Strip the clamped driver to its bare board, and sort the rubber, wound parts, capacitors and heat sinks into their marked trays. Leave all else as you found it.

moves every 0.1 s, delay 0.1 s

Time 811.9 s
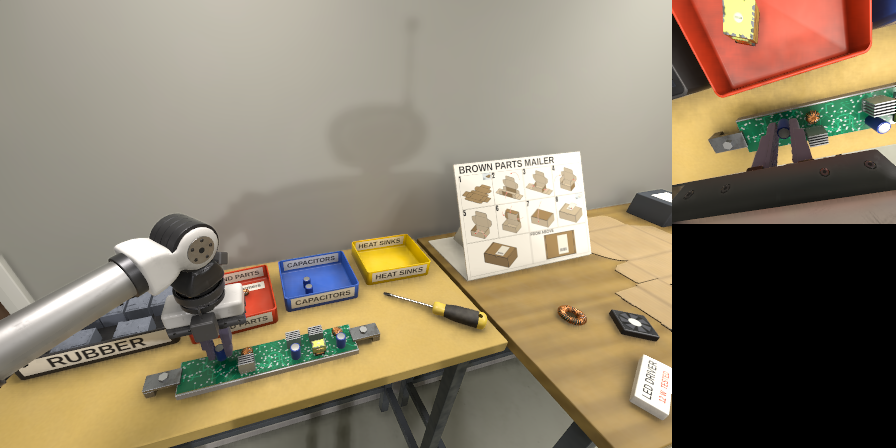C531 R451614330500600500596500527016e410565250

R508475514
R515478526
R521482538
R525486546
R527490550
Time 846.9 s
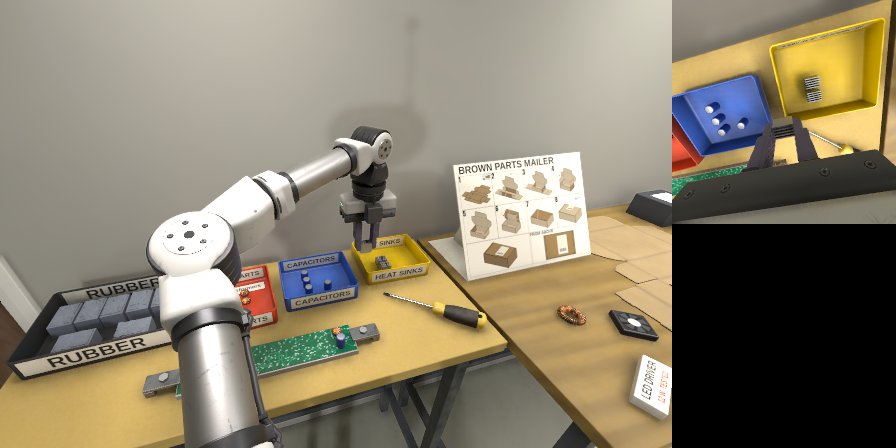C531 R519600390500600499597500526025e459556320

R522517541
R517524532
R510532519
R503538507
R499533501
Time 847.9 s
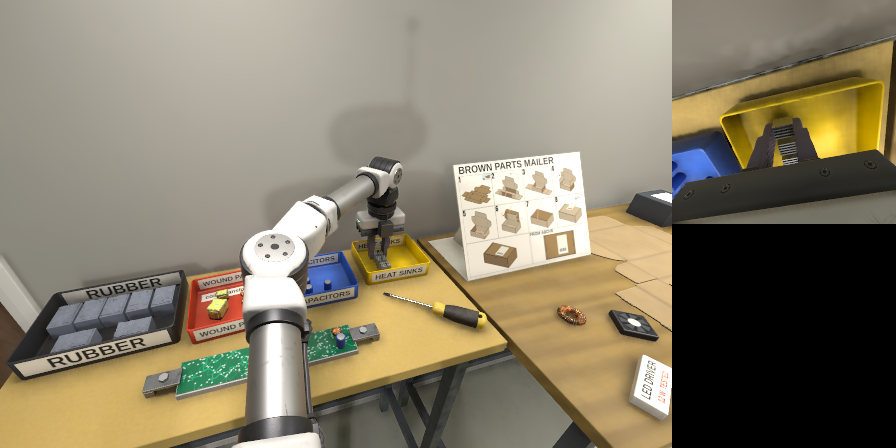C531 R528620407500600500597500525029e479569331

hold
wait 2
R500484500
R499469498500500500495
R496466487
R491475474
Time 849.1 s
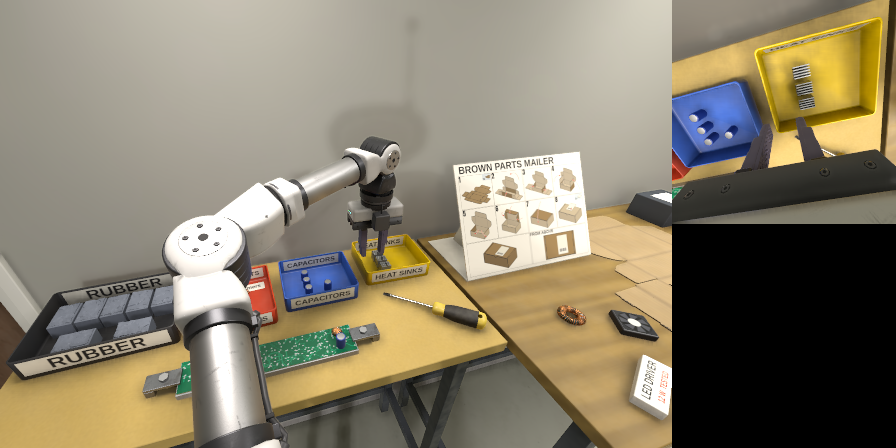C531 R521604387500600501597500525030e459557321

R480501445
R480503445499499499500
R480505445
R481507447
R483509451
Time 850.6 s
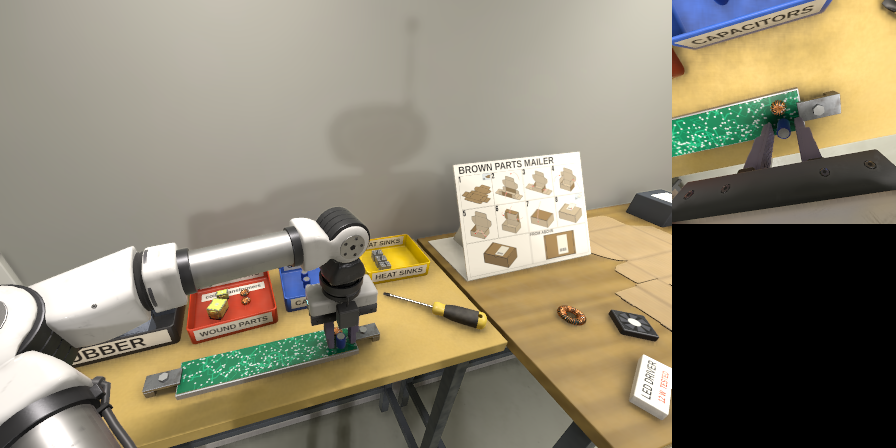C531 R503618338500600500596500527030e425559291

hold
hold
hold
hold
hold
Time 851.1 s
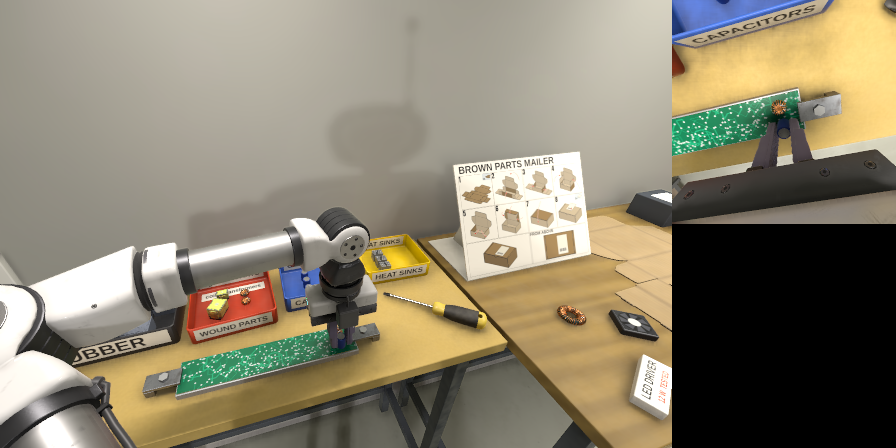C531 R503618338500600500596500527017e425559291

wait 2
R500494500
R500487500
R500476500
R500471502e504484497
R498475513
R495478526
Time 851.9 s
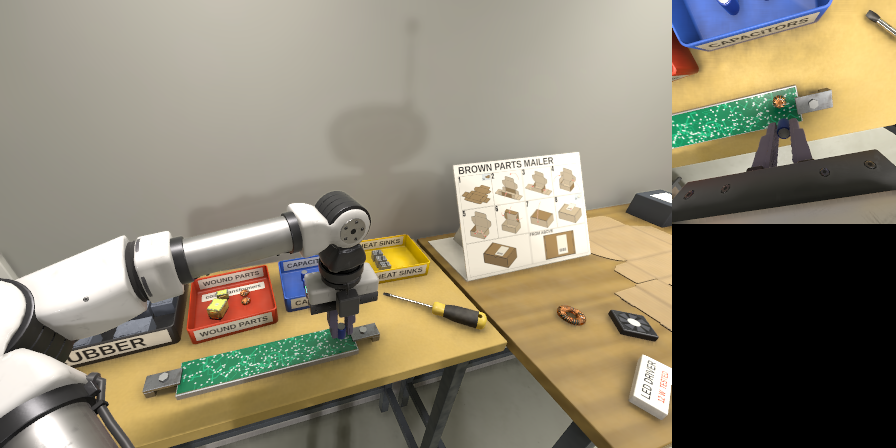C531 R503610338500600500596500527016e426556290

R492483538
R491487546
R490492552
R490496555
R490502554
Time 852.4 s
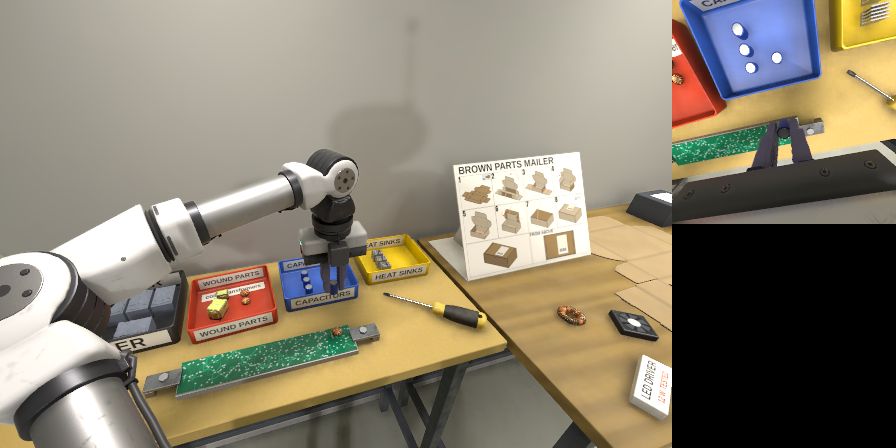C531 R499601359501600499596500527016e432554298

R490508550
R492515543
R494522533
R496531519
R498537507
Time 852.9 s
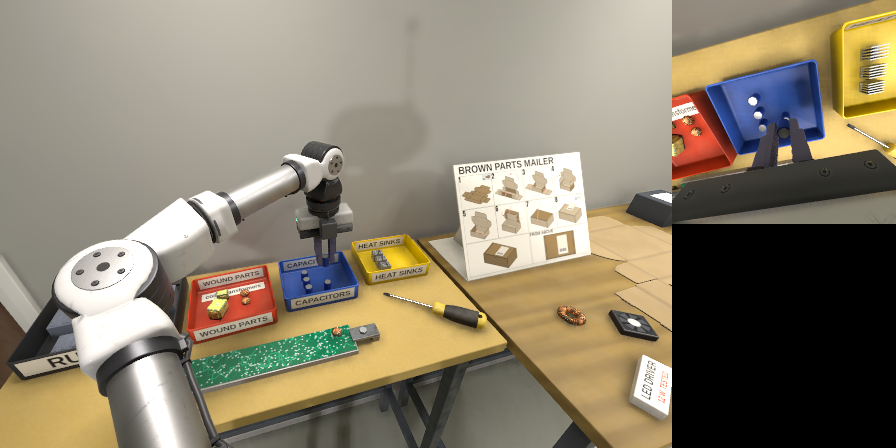C531 R495606383501600499596500527016e442560310

R500533501
R500523500500500500511
R501511500
R500504499
hold
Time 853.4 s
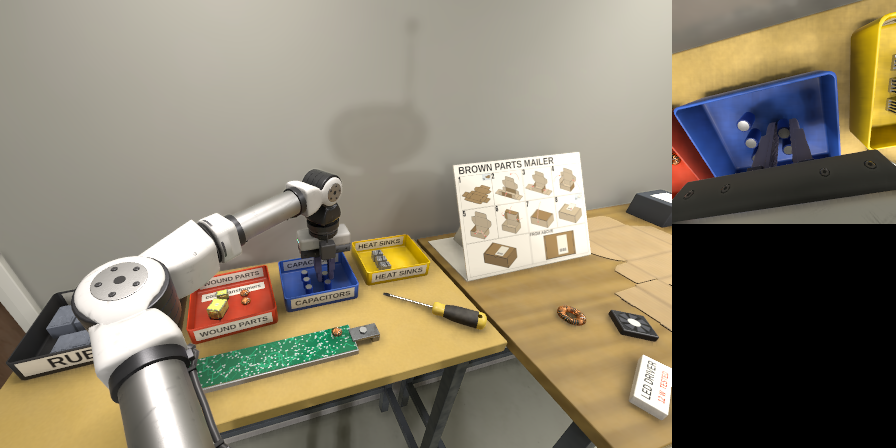C531 R494620385500600500596500527019e441566311

R500500500
hold
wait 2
R500484500
R500469499500499500505
R502466491501494500500
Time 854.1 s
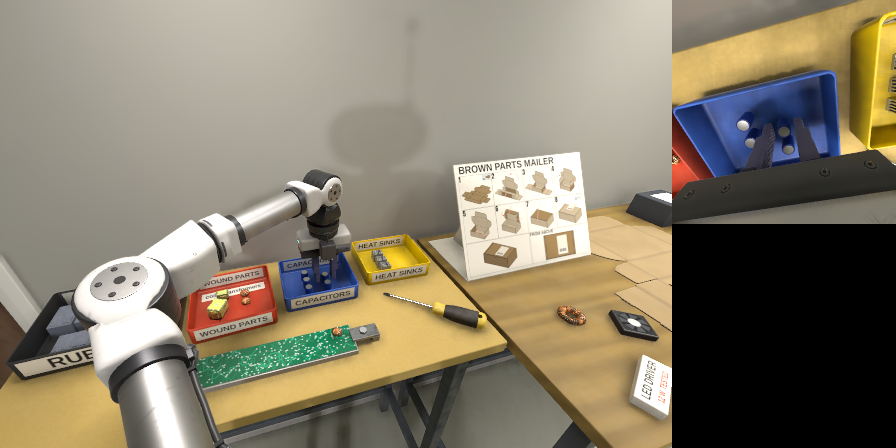C531 R494618384500600499596500527027e441565311

R503473483500489500500
R504480475500485500500
R505485469500482500500e489482482
R506490463499480500500
R507495461499480500500
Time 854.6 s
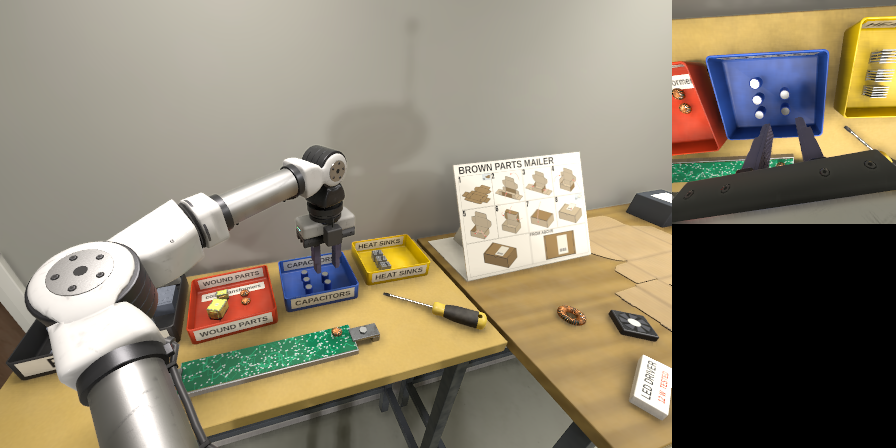C531 R496605374500600501588500547032e438556305

R507500460499480500500e486493481
R507503460499480500500e485503484
R507506463500480500500e486506486
R506509466500481499500
R505514472499483499500
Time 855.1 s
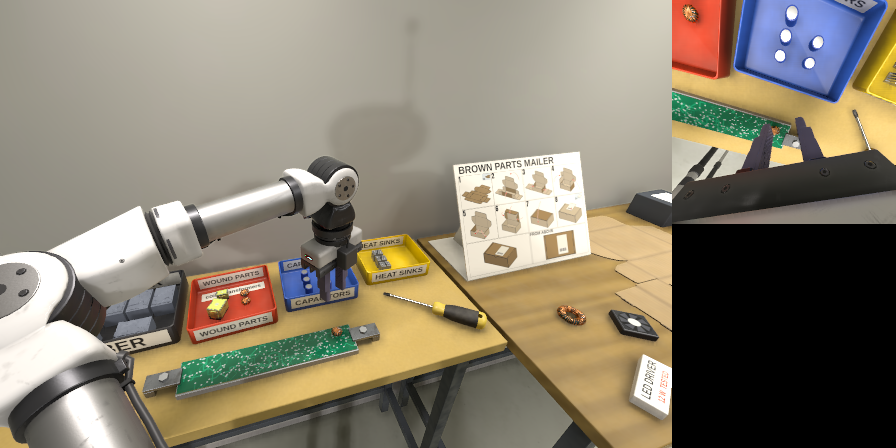C531 R500605354499600501565500576032e431553295

R504519478499486500500
R502525488
R500527496500498500500
R500523500
R501516500
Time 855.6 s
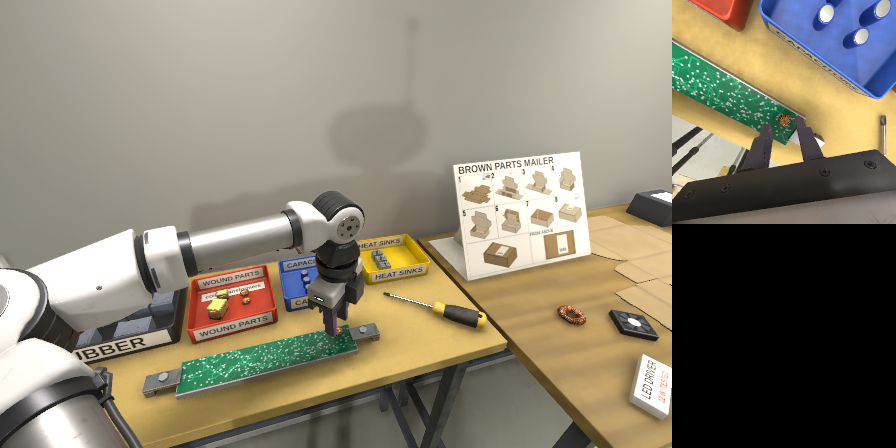C531 R501615344500600500549500587032e427555292

R501508500
hold
hold
R499499500500500500467
hold
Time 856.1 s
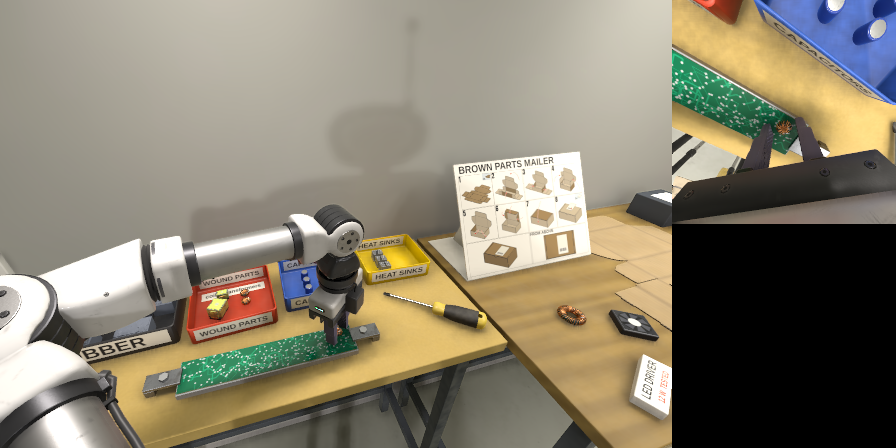C531 R502620344500600500549500587032e427557293

R500500500
hold
hold
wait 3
R500494500
R500487500
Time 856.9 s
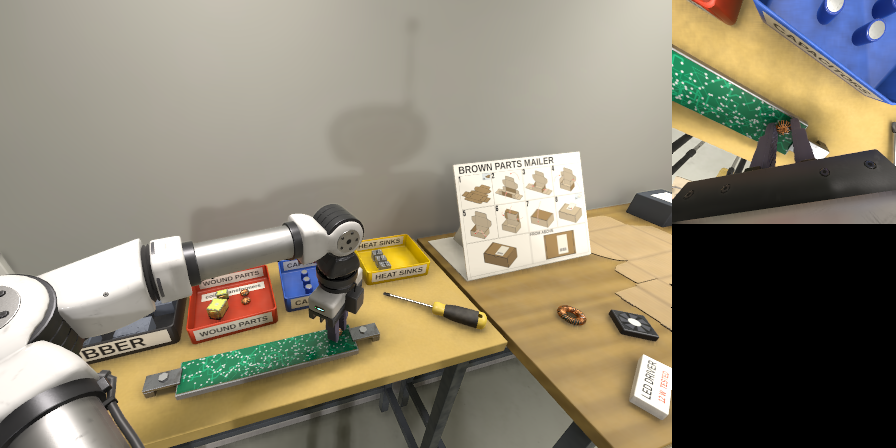C531 R501620344500600500549500587020e427557293

R500476500
R497467500
R486474504500504500500
R472479509499509500500
R460483512499512500500
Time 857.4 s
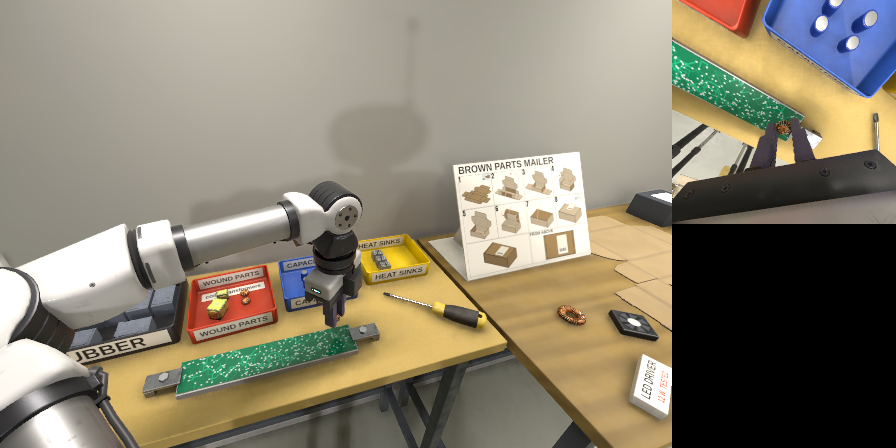C531 R499609345500600501551500586020e427554290

R452487515500515500500
R447492517501517500500
R445496517500517500500
R446502516500517501500
R448508516500516501500
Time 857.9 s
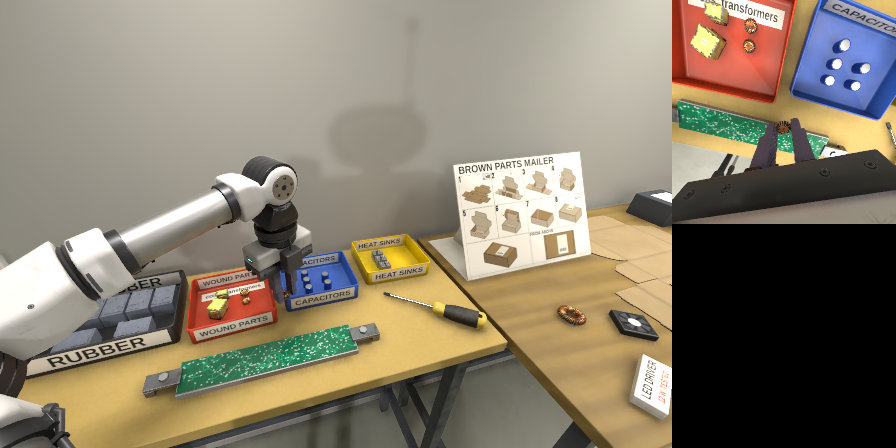C531 R474603353501600500572499569020e420559281

R455515514501514501500
R465521511501511501500
R481530506500506501500
R494536502500502500500
R500532500
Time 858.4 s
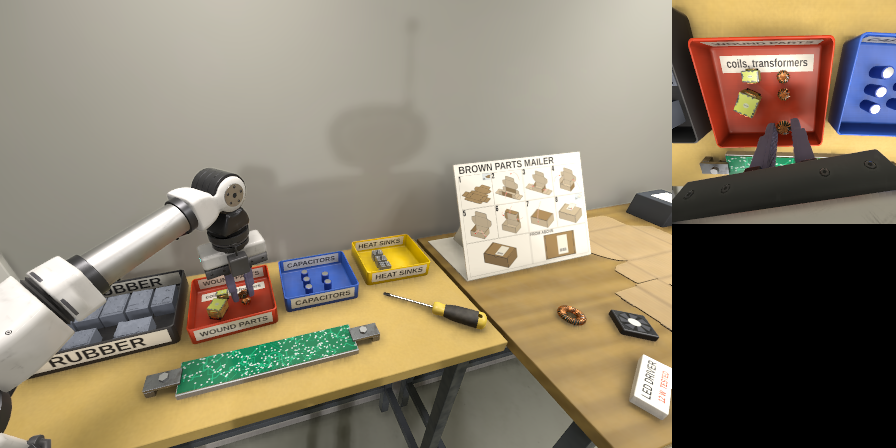C531 R453612359500600500586500552020e416568278

R500523500500500500510
R500512500
hold
hold
hold
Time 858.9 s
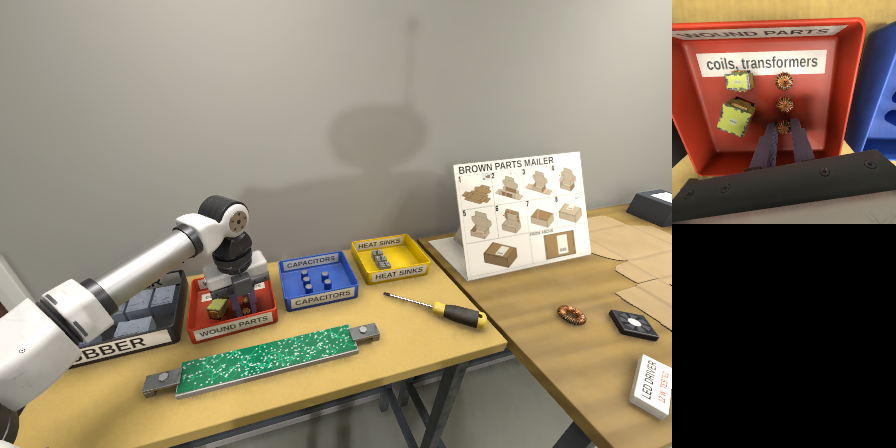C531 R453622359500600500586500551021e415573278

hold
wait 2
R500490500
R500480500
R500475500
R501475499500500500540
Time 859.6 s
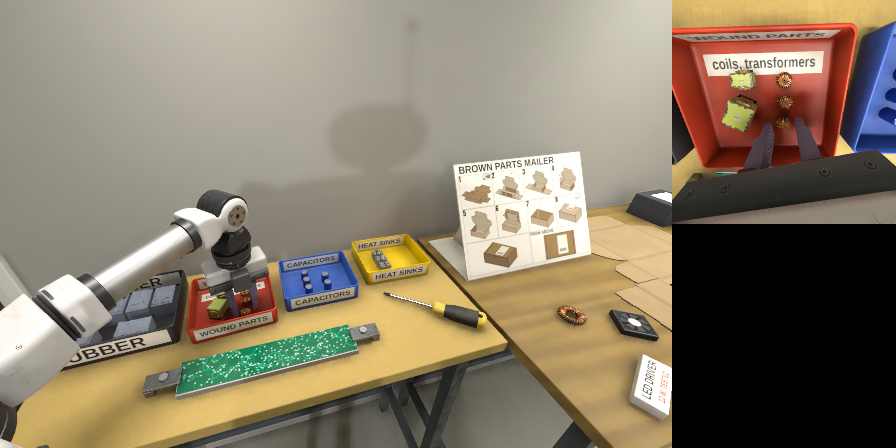C531 R453618359500600500586500551030e415571278

R504471494500500500540
R507467488500500500540
R510463481500500500540
R512462478500500500540
R513464477500500500530
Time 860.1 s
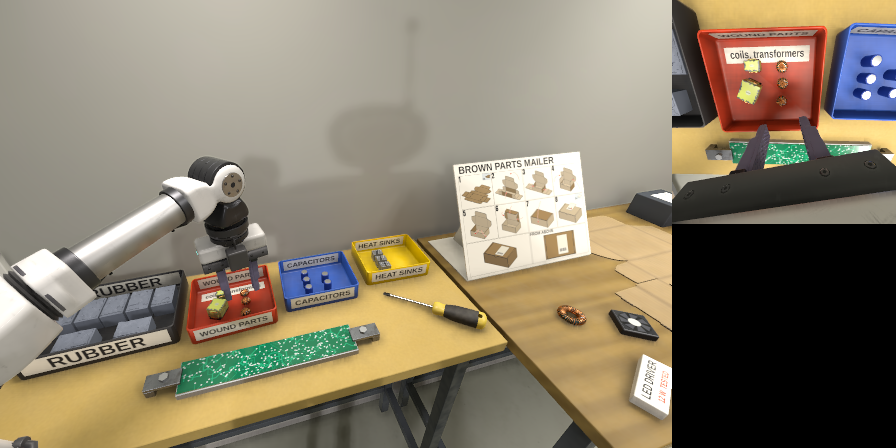C531 R456602354500600500586500551050e416563275

R513466478
R511472480
R509478484
R505488491
R502496497
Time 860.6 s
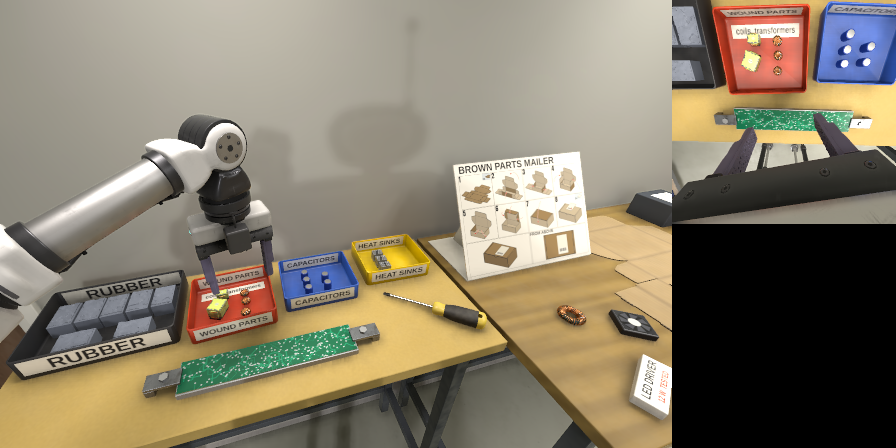C531 R462585343500600500586500551080e417554270

hold
hold
hold
hold
hold
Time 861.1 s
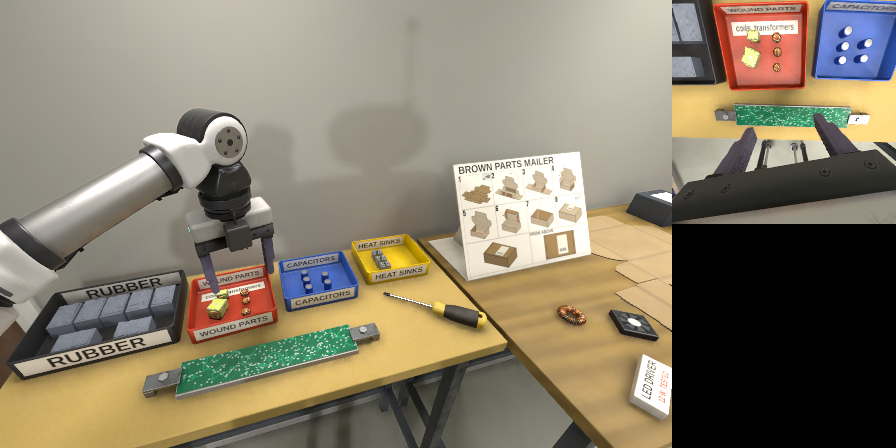C531 R463584343500600500586500551080e417554269

hold
hold
hold
hold
hold
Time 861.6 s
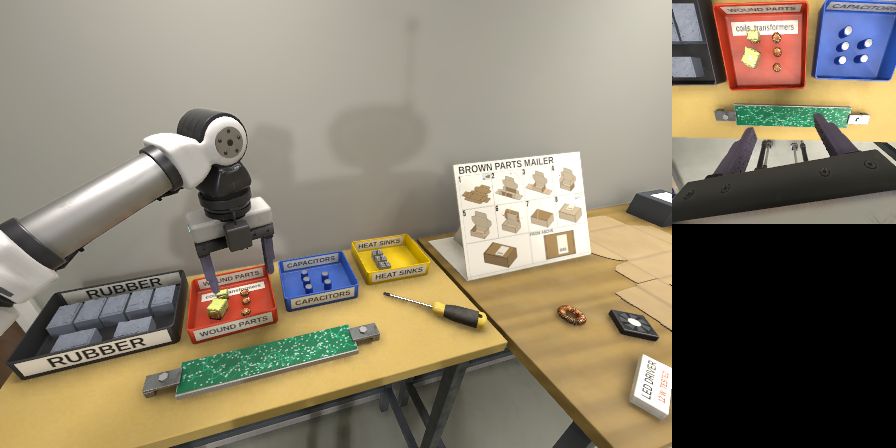C531 R463584343500600500586500551080e417554269

done
